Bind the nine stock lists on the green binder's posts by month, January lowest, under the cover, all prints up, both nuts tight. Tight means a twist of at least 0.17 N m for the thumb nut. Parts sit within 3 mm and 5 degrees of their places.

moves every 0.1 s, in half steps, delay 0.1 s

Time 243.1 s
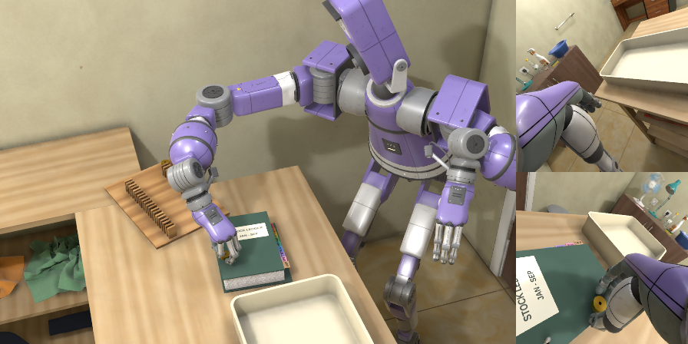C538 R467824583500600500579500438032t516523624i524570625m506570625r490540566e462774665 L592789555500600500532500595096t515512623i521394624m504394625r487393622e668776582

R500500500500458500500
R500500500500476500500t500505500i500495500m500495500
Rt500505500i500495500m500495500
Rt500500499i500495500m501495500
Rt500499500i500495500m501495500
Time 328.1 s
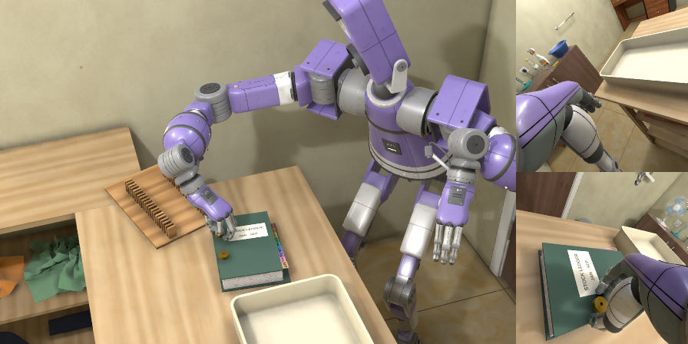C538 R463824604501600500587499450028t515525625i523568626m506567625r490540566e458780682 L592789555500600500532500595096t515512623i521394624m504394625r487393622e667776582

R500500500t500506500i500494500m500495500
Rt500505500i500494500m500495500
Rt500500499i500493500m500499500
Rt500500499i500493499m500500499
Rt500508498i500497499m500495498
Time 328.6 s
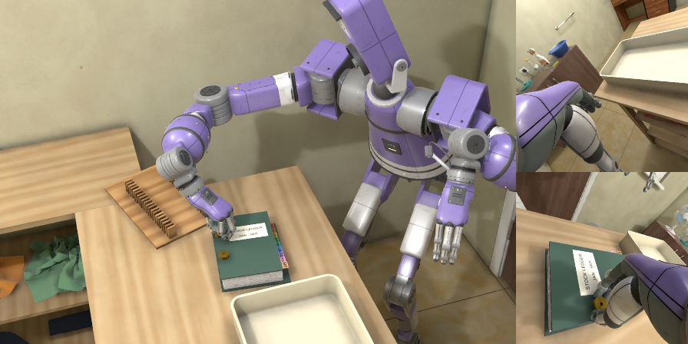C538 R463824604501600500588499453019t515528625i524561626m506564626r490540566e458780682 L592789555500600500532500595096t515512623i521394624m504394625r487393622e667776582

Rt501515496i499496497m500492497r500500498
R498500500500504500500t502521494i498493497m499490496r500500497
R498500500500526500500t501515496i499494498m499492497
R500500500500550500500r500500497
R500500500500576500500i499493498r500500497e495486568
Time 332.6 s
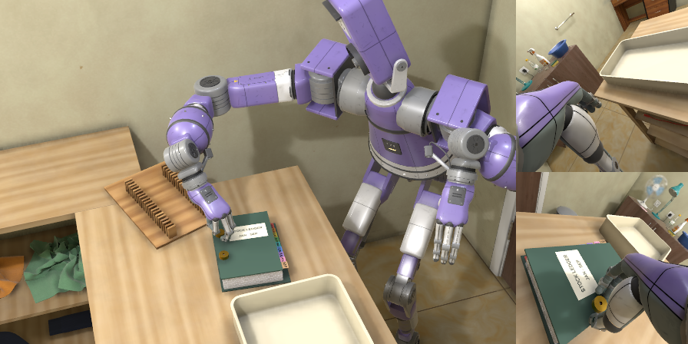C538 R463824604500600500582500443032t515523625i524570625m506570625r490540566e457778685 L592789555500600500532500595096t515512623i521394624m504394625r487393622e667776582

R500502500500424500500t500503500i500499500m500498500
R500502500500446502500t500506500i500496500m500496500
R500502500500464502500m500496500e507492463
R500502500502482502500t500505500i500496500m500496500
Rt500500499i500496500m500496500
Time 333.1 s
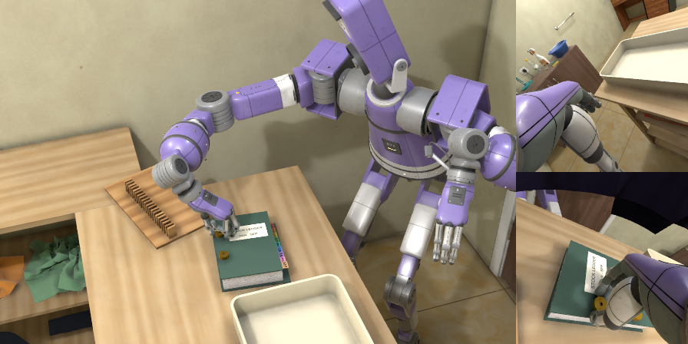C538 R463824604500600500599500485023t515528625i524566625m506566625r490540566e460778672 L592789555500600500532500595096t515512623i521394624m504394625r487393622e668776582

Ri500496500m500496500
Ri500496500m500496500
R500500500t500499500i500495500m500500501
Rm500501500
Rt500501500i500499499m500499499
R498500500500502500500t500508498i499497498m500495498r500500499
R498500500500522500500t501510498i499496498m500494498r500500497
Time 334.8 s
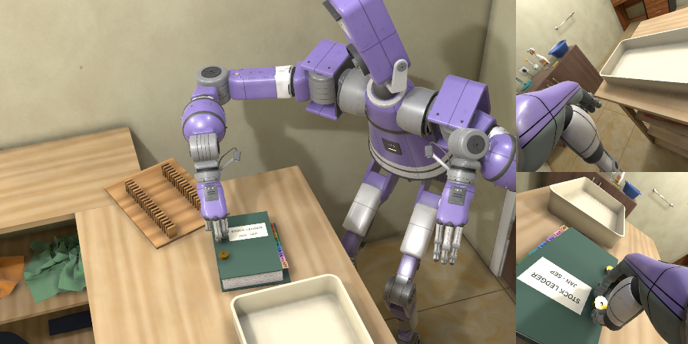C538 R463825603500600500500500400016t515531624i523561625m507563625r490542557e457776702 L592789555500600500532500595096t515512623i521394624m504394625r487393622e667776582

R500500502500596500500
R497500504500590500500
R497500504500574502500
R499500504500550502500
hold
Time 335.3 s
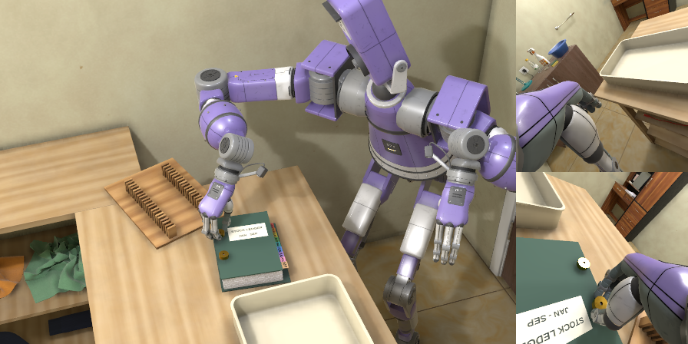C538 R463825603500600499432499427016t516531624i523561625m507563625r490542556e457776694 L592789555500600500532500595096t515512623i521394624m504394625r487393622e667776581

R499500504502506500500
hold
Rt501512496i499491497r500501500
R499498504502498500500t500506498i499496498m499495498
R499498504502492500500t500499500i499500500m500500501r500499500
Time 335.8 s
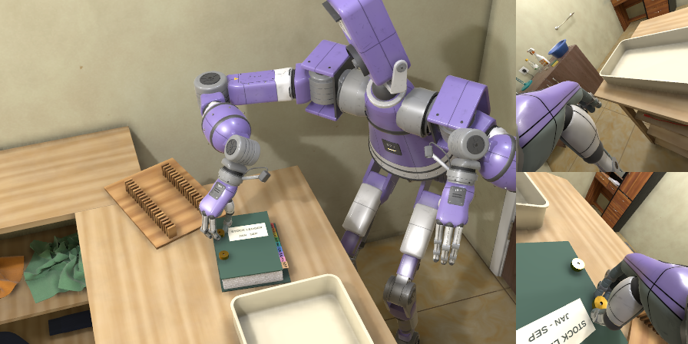C538 R463825603500600499428499431016t516531624i524561625m507563625r490543556e457776694 L592789555500600500532500595096t515512623i521394624m504394625r487393622e667776581

R499498504502490500500i500501500m500501500r500499500
R500496502502490500500t500498500i500501500m500502500
R498498502502480500500t500498500i500501500m500502499
R498498502500466500500t500497500i499502499m500503499
R500500502500446500500t500495501i500507500m500505500r500499504
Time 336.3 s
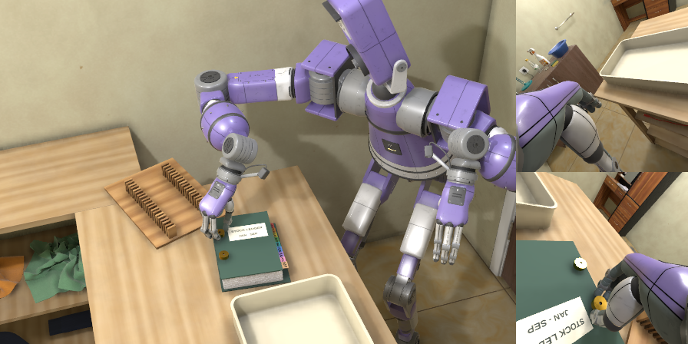C538 R463824604500600500438500422022t516528624i524565626m507566625r490542556e457776697 L592789555500600500532500595096t515512623i521394624m504394625r487393622e667776581

R500500500500424500500i500507500m500504500r500499505e503492537
R500500500500412500500t499497500i500505500r500500506
R498500500498410500500t499499500i500501500r500499506
R498500500498406500500i500499500
R498500500500406500500r500499503
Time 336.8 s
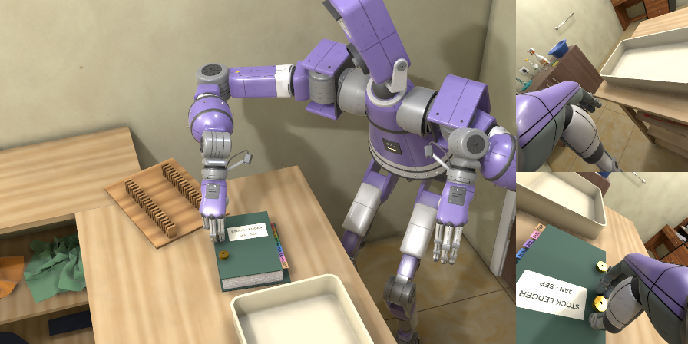C538 R463824604500600500505500400032t515524624i523571625m507570625r490541564e457775701 L592789555500600500532500595096t515512623i521394624m504394625r487393622e668776582

R500500500500404500500e497508453
R500500498500402500500
R502500498500394500500
R502502500500402500500
R502502500500418500500i500499500m500499500e509500422
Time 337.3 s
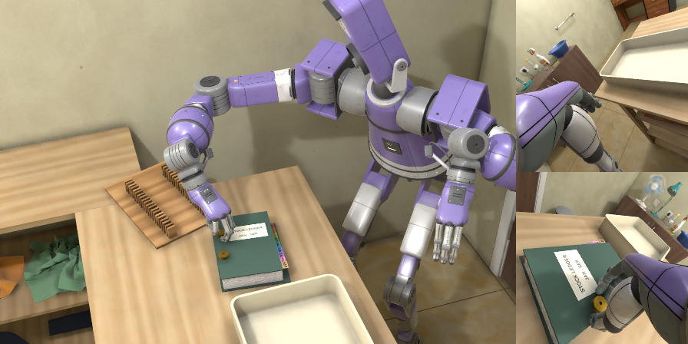C538 R463824604500600500582500442032t515523624i523570625m507570625r490540566e458779683 L592789555500600500532500595096t515512623i521394624m504394625r487393622e668776582

R502502500500442500500t500505500i500495500m500495500
R500500500500460502500
R500502500502478502500t500505500i500495500m500495500
Rt500504500i500495500m500495500
Rt500504500i500495500m500495500
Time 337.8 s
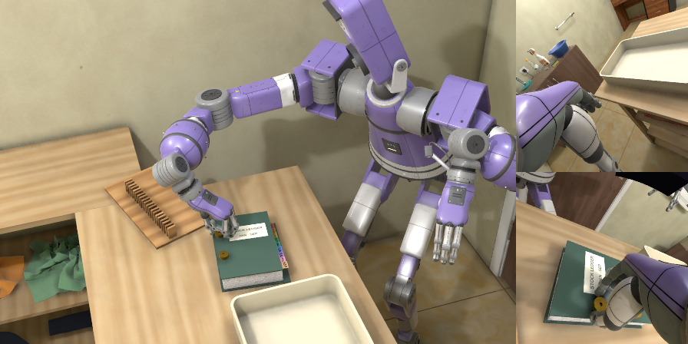C538 R463825604500600500598500479022t515528624i523565625m507565625r490540566e459778674 L592789555500600500532500595096t515512623i521394624m504394625r487393622e667776582

R500500500500500500500t500499500i500495500m500495500
Ri500494500m500500499
Ri500494500
Rt500507499i500498499m500496499
Rt501514497i499496498m499492498r500501498
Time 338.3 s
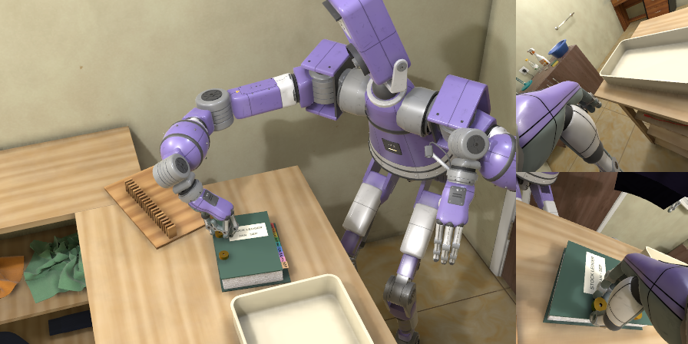C538 R463824604500600500598500479019t515527625i524559626m507563625r490540566e459778674 L592789555500600500532500595096t515512623i521394624m504394625r487393622e667776582

R498502502500516500500m499493498r500500497
R498502500500540500500t501514496i499494498m499493497r500500497
R498500500500564500500t501515496m500491497r500500497
R498500502500586500500t501516495i498492497m500490496r500500497e490494586
R498500502500598500500t501518495i498491497m500489496
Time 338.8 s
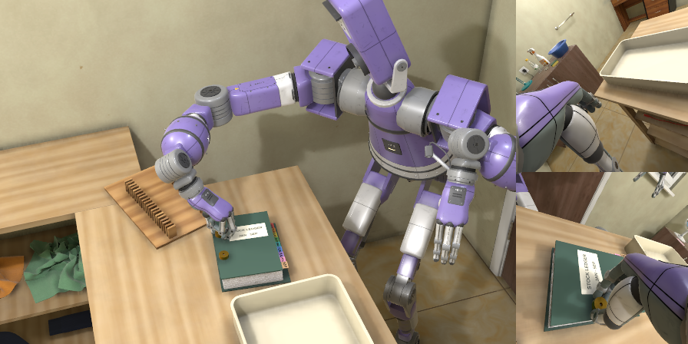C538 R463825604500600501585500448016t515530624i524560626m506563626r490541562e457778686 L592789555500600500532500595096t515512623i521394624m504394625r487393622e667776582

R500500502498600500500t501518494m499488495r500501497
R500502502498598500500i498490496
R500500502498594500500r500501497e502480551
R498500502500592500500
R500502502500592500500
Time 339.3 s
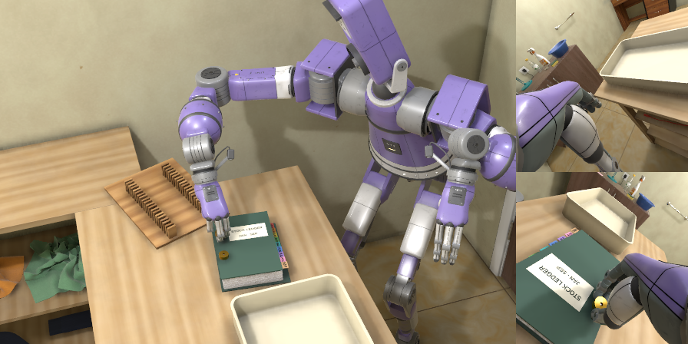C538 R463825604500600500514500401015t515531624i524560625m506563626r490542558e457774701 L592789555500600500532500595096t515512623i521394624m504394625r487393622e667776582

R499500504500594500500r500501499e501512496
R499500504500598500500
R500502502500596500500
R500500502500582500500
R499500504500562500500
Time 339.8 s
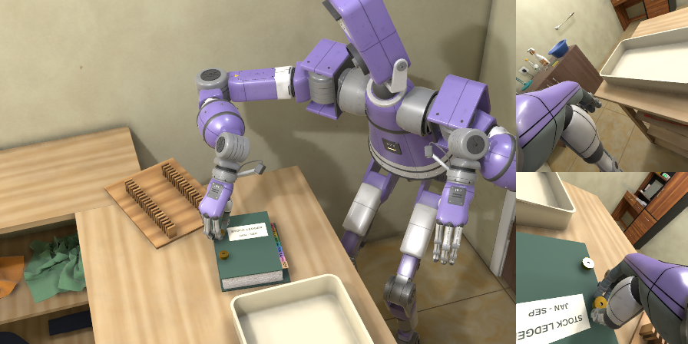C538 R463825603500600500436500423015t515531624i524560625m506563626r490543556e457777694 L592789555500600500532500595096t515512623i521394624m504394625r487393622e668776582

R499500504500534502500
hold
R499500504502502500500
Rt500516495r500501499
hold
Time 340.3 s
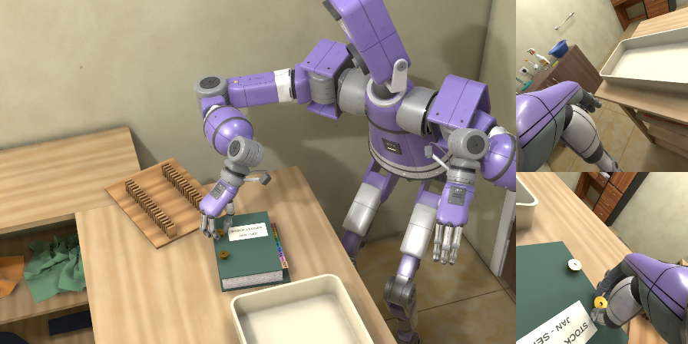C538 R463825603500600499421499438016t516531624i524560625m506563626r490543556e457778691 L592789555500600500532500595096t515512623i521394624m504394625r487393622e668776582

Rt500511497i499493498m500492497
R499498504502496500500t500503499i500498499m500498499r500499501
R499498504502492500500t500499500i500501500m500501500
R500498502500490500500t500499500i500501500m500501500
R500498502500484500500t499498500i499502500m500502500
R500498502500472500500t499498500i499502500m500502500e500488522
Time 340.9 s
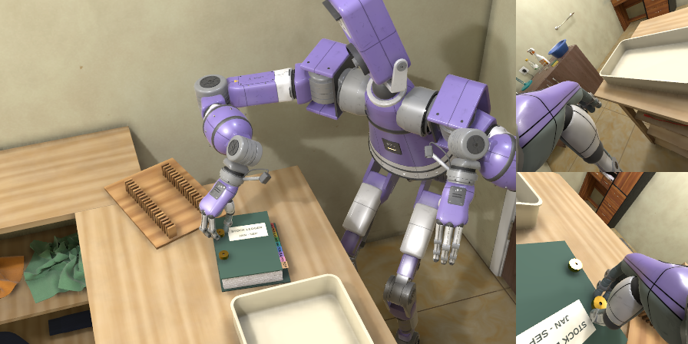C538 R463824604500600500425500434020t516529624i524563626m506565626r490542556e457778693 L592789555500600500532500595096t515512623i521394624m504394625r487393622e668776582

R500498502500454500500t499493500i499508500m500506500r500499502
R502500500500426498500t499495500i500508499m500505499r500499505
R502500500500408498500i500505499r500498506
R498498500500402500500i500501500r500499506
R498498500498404500500r500499505
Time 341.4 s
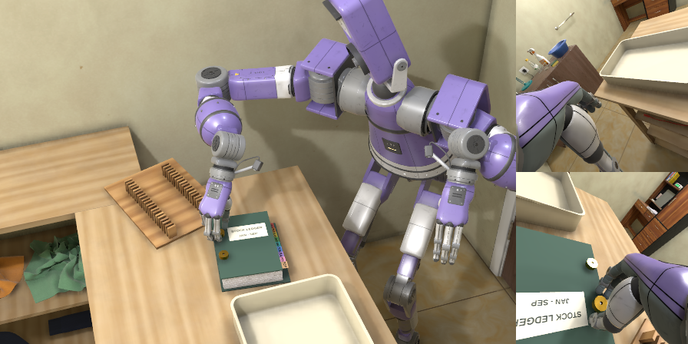C538 R463824604500600501475501403032t515524624i524571625m506570625r490541562e457776702 L592789555500600500532500595096t515512623i521394624m504394625r487393622e668776582

R498500500498406500500
R498502500498406500500
R500500498500404500500e497508451
R502500500500398500500
R502498500500390500500
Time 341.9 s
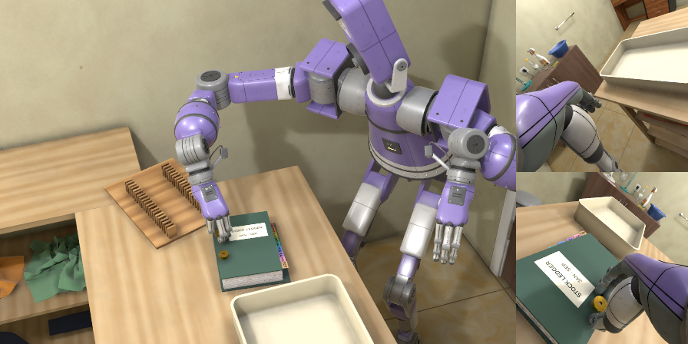C538 R463824604500600501558500418032t515523624i523570626m506571625r490540566e457778692 L592789555500600500532500595096t515512623i521394624m504394625r487393622e667776582

R500500498500388500500
R500500498500396500500e516498395 L500500500
R502502500500410502500
R500502502502432502500t500505500i500495500m500496500
R500504500502454502500i500494500m500495500
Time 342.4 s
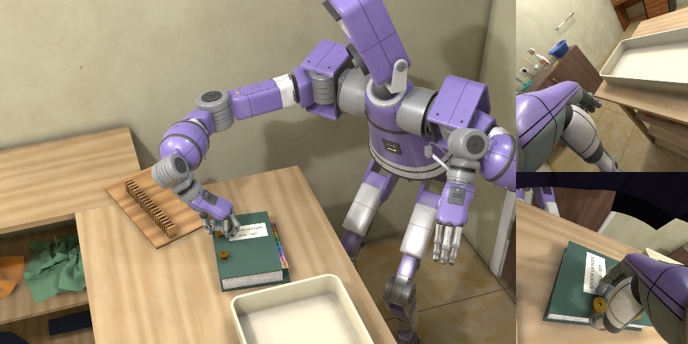C538 R463824604501600499600499494032t515523624i523570626m506570625r490540566e461779669 L592789555500600500532500595096t515512623i521394624m504394625r487393622e667776582

R500502500502472502500t500505500i500494500
Rt500504500i500494500m500495500
Rt500499500i500494500m500495500
R500500500500500500500i500494500m500495500
Ri500499500m500498500
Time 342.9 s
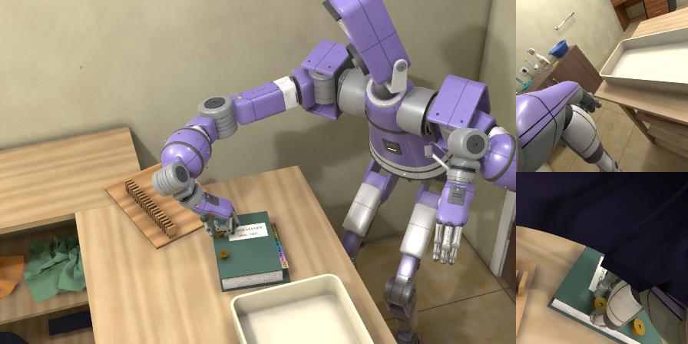C538 R463825604500600500599500512020t515527625i524561626m506563625r490540566e462778665 L592789555500600500532500595096t515512623i521394624m504394625r487393622e667776582

Rt500508498i499496498m500498498
Rt501516496i499493497m500495497r500500497
Rt502521494i498490496m500492496
R500500500500510500500t501519495r500500497
R500500498500532500500m499492497r500500497
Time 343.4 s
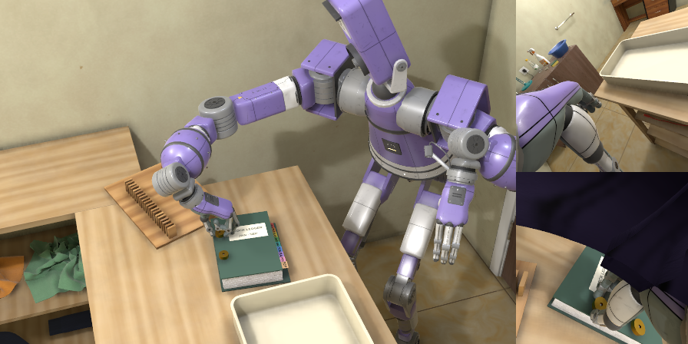C538 R463825604500600500600500509016t515530624i523560625m507562625r490540563e462779666 L592789555500600500532500595096t515512623i521394624m504394625r487393622e667776582

R500500498500556500500t501517495e484500554
R500500500500580500500r500500497
R500500500500594500500
R500500500498600500500r500501497
R498500500498600500500e492488594
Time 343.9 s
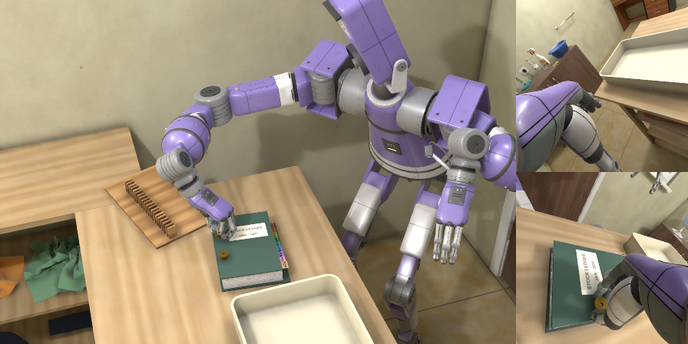C538 R463825604499600501582501443016t514530624i523560625m506562625r490540559e457779685 L592789555500600500532500595096t515512623i521394624m504394625r487393622e667776582

R498500500498602500500
R498500500498598500500r500501498
R498500502498596500500
R498500502498592500500
R498500502498592500500m500491496r500502499
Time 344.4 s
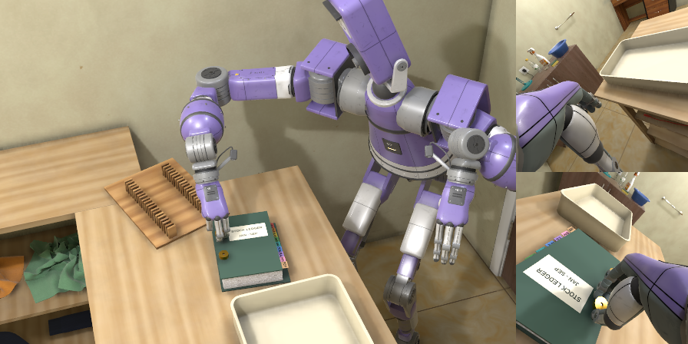C538 R463825604500600500508500400016t514531624i523560625m506563625r490542556e457776702 L592789555500600500532500595096t515512623i521394624m504394625r487393622e668776582

R498500502500590500500
R498500502500580500500e497494483
R498500502500568500500
R497498504500540500500
R497498504500516502500
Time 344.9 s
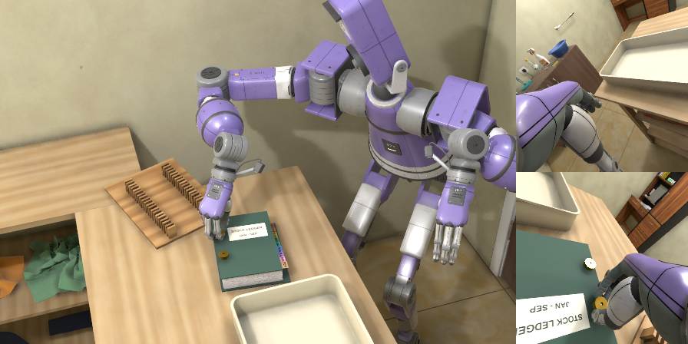C538 R463825603501600499448500414016t514531624i523560625m506563625r490544555e457775699 L592789555500600500532500595096t515512623i521394624m504394625r487393622e667776581

hold
hold
R497500504502522500500t504516495m499490496
R497500504502546500500
R499500504502568500500
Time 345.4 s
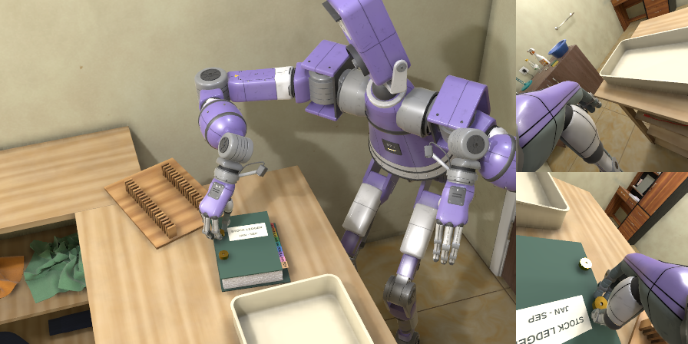C538 R463825603500600499435500424016t515531624i523561625m506563625r490544555e457776695 L592789555500600500532500595096t515512623i521394624m504394625r487393622e667776581

R499500504502578500500
R499500504502574500500
R499500504502558500500
R499500504502534500500
Re503496484
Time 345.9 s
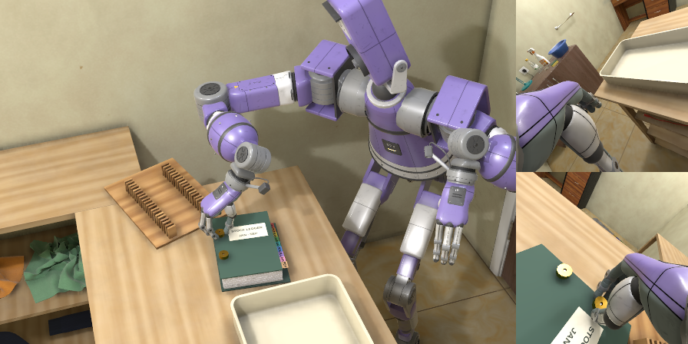C538 R463825603500600499405500468016t515531624i523561625m506563625r490544555e458779682 L592789555500600500532500595096t515512623i521394624m504394625r487393622e667776581

hold
hold
R499498504500496500500t502512496i499492497m500492497
R499496504500492500500t501504499i500497499m500497499
R499496504502490500500t500499500i500501500m500501500
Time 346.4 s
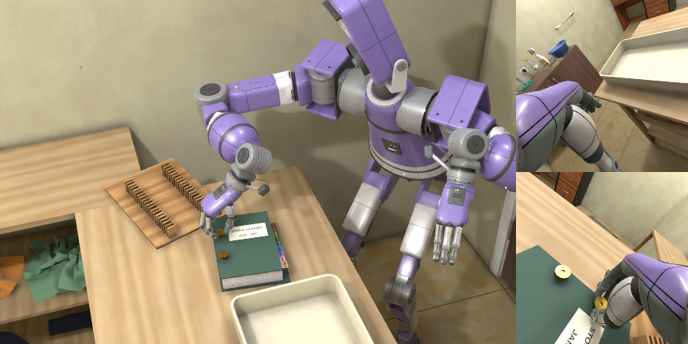C538 R463825603500600499406500466017t516530624i524561625m506563625r490544555e458778683 L592789555500600500532500595096t515512623i521394624m504394625r487393622e667776582

R501496504502488500500t500499500i499501500
R502496502500478502500t499499500i499502500m500502500
R500498502500464500500t499498500i499502500m500502500
R500500502500438500500t499494500i500506500m500506500r500499502
R500502502500414500500i500507499r500498505e498486573
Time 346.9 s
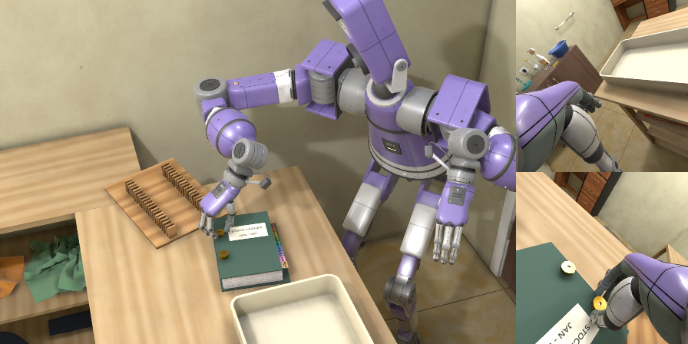C538 R463824604500600500420500441024t515527624i523566626m506567625r490543556e457777690 L592789555500600500532500595096t515512623i521394624m504394625r487393622e667776582

R502502502500402500500i500505500m500503500r500497506
R500498500500398500500i500502500m500501500r500498507
R500498500498402500500r500499505
R498500500498408498500r500500504
R498500500498408498500r500500502
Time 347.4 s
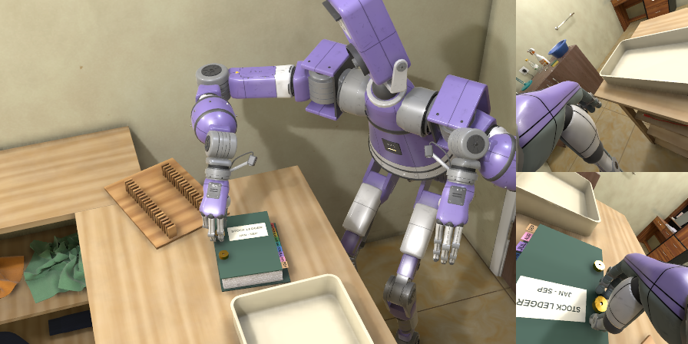C538 R463824604500600501495501400033t515523624i523571626m506570625r490540565e457775702 L592789555500600500532500595096t515512623i521394624m504394625r487393622e667776582

R498500500500408500500
R498500500500408500500
R500500500500404500500e497508438
R500500500498398500500
R500500500498396500500
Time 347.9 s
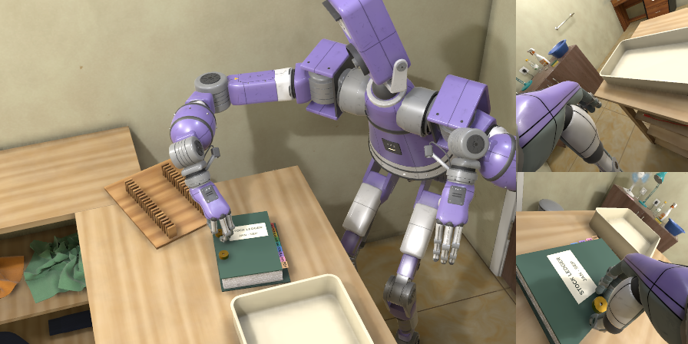C538 R463824604500600500573500432033t515523624i523571626m506570625r490540566e457778690 L592789555500600500532500595096t515512623i521394624m504394625r487393622e667776582

R502502500500410500500
R502502498502426502500e511498421
R500502500502444502500
R500502500502462502500
R500502500500478500500
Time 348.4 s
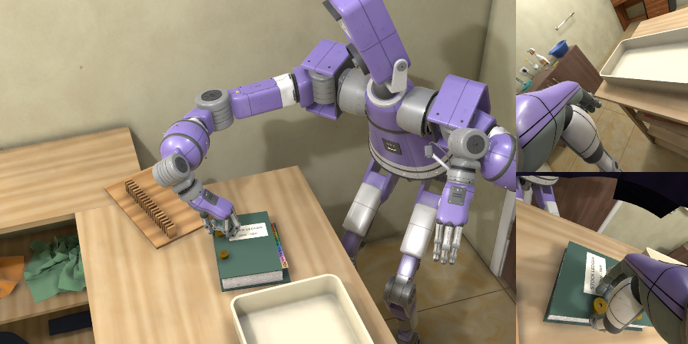C538 R463824604500600500599500486033t515523624i523571626m506570625r490540566e460778672 L592789555500600500532500595096t515512623i521394624m504394625r487393622e667776582

hold
hold
Ri500499500m500499500
Rt500505500i500494500m500495500
hold
Ri500494500m500495500
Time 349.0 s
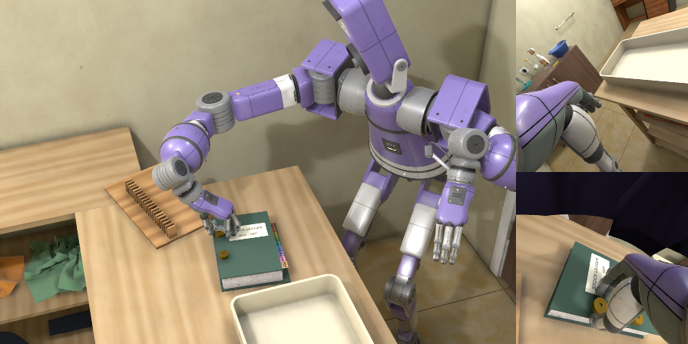C538 R463825604501600500600499490025t515526624i523566626m506567625r490540566e460778671 L592789555500600500532500595096t515512623i521394624m504394625r487393622e667776582

Rt500504500i500494500m500495500
Rt500499500i500494500m500495500
Ri500494500m500495500
Rt501502499i500498499m500499499
Rt501511498i499495498m500496498r500500499
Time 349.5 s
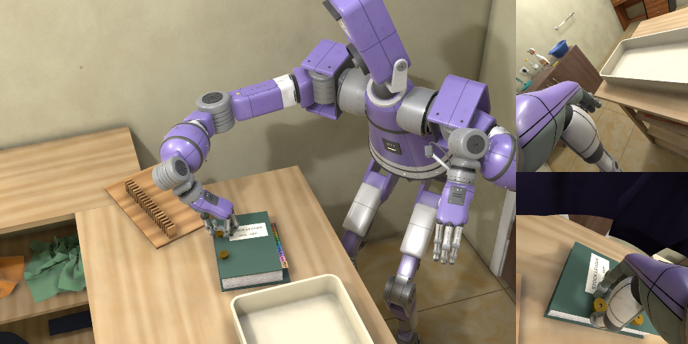C538 R463824604500600500600499490020t515526624i524560626m506562626r490540566e460778671 L592789555500600500532500595096t515512623i521394624m504394625r487393622e667776582

Rt502520495i498492497m500492496r500500497
Rt502523493i498489496m500489495
R500500500500504500500i498488496r500500497
R500500500500512500500t503522493i498487496m499488495r500500497
R500500500500522500500i498488496
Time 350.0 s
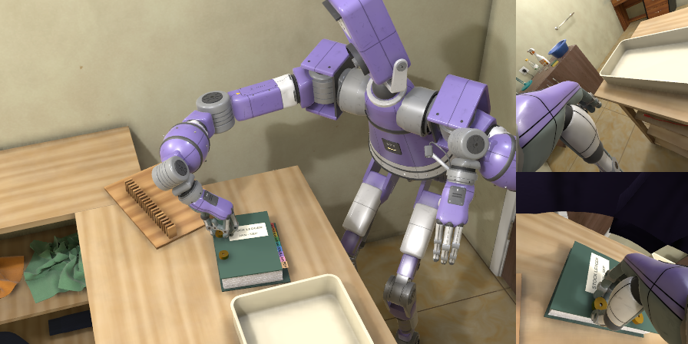C538 R463825604500600500599500486016t514529624i524559625m506561625r490540562e460779672 L592789555500600500532500595096t515512623i521394624m504394625r487393622e667776582

R500500500500528500500r500500497
R500500500500522500500
R500500500500512500500r500501497
R500500500500504500500
hold
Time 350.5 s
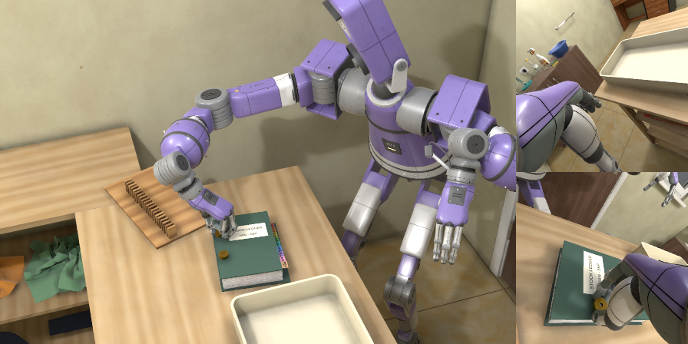C538 R463825604500600500596500472016t513529624i524559625m505561625r490541557e459779677 L592789555500600500532500595096t515512623i521394624m504394625r487393622e667776582

R500500500500508500500t505522493r500501499
R500500500500520500500e496494522
R500500500500526500500
R500500500500524500500
R498500500500516500500t506523492m500489495r500501499
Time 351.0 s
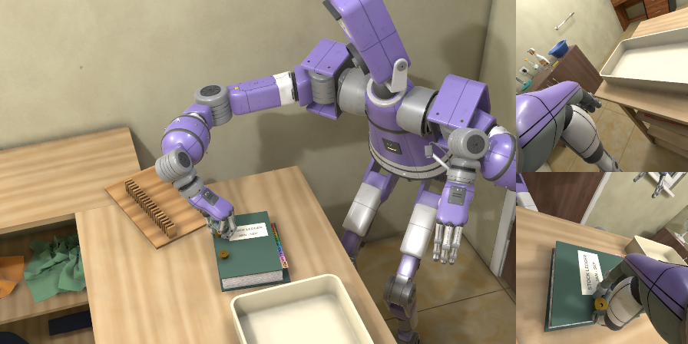C538 R463825604500600500591500458016t513529624i524559625m505561625r490542557e458778681 L592789555500600500532500595096t515512623i521394624m504394625r487393622e668776582

hold
hold
R500500500500522500500
R500500500500546500500
R500500500500566500500
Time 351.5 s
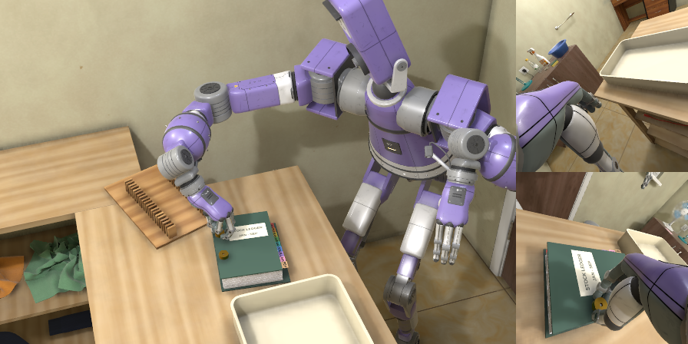C538 R463825604500600500581500441015t513530624i524559625m505561625r490543556e457778686 L592789555500600500532500595096t515512623i521394624m504394625r487393622e668776582

R498500500500576500500e497486567
R498500502498572500500
R500500502498558500500
R500500500498534500500t507522493i497488495
R498500500500514500500
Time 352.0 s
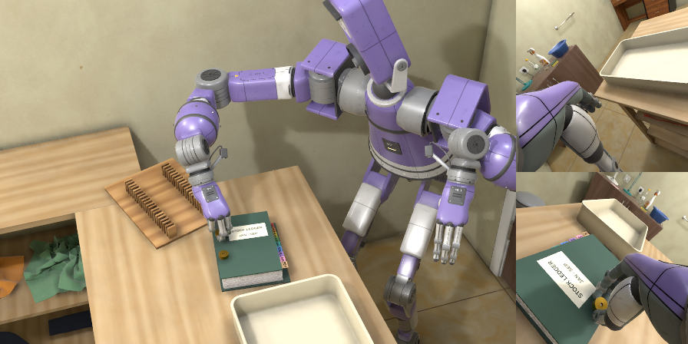C538 R463825604500600500540499408015t512530624i524559625m505562625r490543556e457776698 L592789555500600500532500595096t515512623i521394624m504394625r487393622e668776582

hold
hold
R498500502500512500500
R500500502500526500500
R500500502500540500500
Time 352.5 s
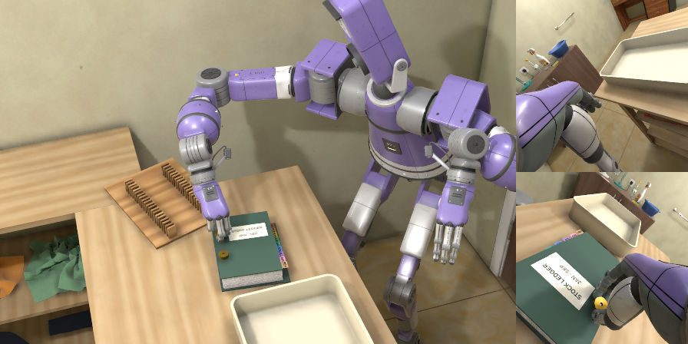C538 R463825604500600500531500405015t514530624i524560625m505562625r490543556e457776700 L592789555500600500532500595096t515512623i521394624m504394625r487393622e668776582

R498500502500548500500
R498500502500544500500
R498500502500536500500
R498500502500522500500
hold
